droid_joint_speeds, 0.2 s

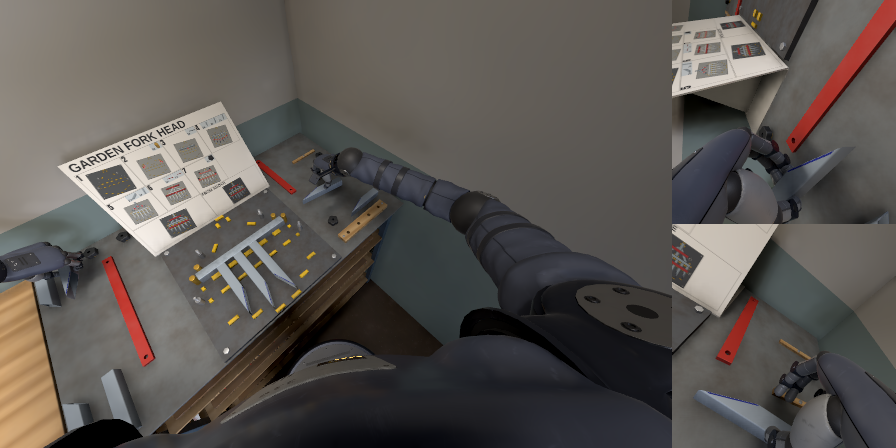R joints 53 28 -65 77 35 -46 32, 678 -110 910, 16 6 -98, 93 33 17, 34, tips 15 22 124, 23 71 125, 6 72 125, -10 40 66, -22 39 59. L joints 20 55 2 57 78 -66 -102, 530 632 905, 32 38 -87, -53 83 16, 20, tips 15 -29 124, 23 -64 126, 6 -64 125, -9 -40 60, -21 -39 54. Torso joints 778. Base. Head -14 56. Camera 119 -17 1477, 54 -14 -83, -25 -97 0

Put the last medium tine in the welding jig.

[0.00, 0.00, 0.00, 0.00, 0.00, 0.00, 0.00, 0.64, 0.000, 0.000, 0.000, 0.000, 0.000, 0.000, 0.000, 0.000, 0.000, 0.000, 0.000, 0.000, 0.000, 0.000, 0.000, -1.18, 0.10, 0.40, 1.51, -0.10, 0.29, 1.04, 0.95, 0.005, -0.015, -0.005, -0.001, 0.005, -0.005, -0.001, 0.006, -0.005, 0.000, 0.000, 0.000, -0.002, -0.004, -0.005, 0.000, 0.000, 0.000, 0.00, 0.00, 0.00]
